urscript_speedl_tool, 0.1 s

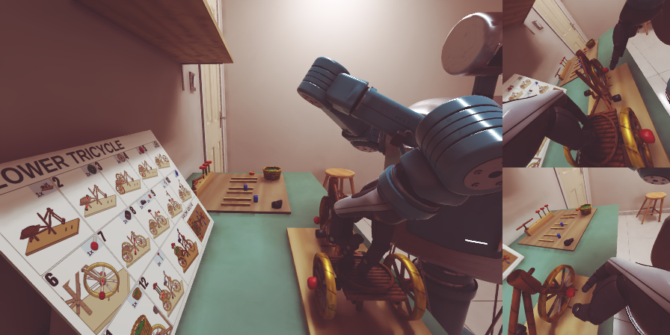R 228 242 485, -70 66 -26, 3 39 92, 14, tips 15 26 124, 15 68 126, 6 44 74. L 156 230 308, -1 100 1, 49 1 -87, 0, tips 17 -36 124, 16 -56 126, 6 -44 74. Base. Camera 1121, 0 25 97, 100 1 0

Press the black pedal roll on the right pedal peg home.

speedl(in_tool([0.010, 0.014, -0.006, -0.10, 0.02, -0.16]), a=5) # right
rq_move(215) # right
set_thumb([0.000, 0.000, 0.000]) # right
set_index([0.000, 0.000, 0.000]) # right
set_middle([0.000, 0.000, 0.000]) # right
speedl(in_tool([0.000, 0.000, 0.000, 0.00, 0.00, 0.00]), a=5) # left
rq_move(234) # left
set_thumb([-0.010, -0.001, 0.000]) # left
set_index([0.000, 0.000, 0.000]) # left
set_middle([0.000, 0.000, 0.000]) # left
set_base([0.000, 0.000, 0.00])
